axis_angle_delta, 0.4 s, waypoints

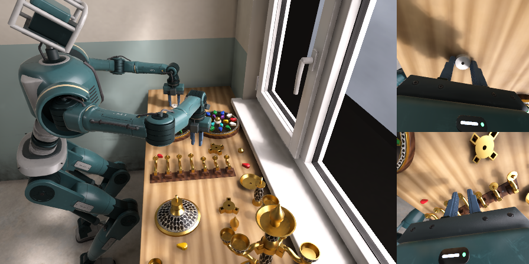R 498 -194 781, 0 -1 -100, 81 -59 0, 21. L 541 279 706, 0 0 -100, 92 -40 0, 37. Base. Camera 158 -1090 1505, 30 76 -57, 93 -36 0

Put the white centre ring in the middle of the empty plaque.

right position: 0.0 0.0 0.0
left position: 0.0 -0.1 2.8; rotation: -0.63 -0.78 0.01 0.5; gripper: 2.7
base: 0.0 0.0 0.0
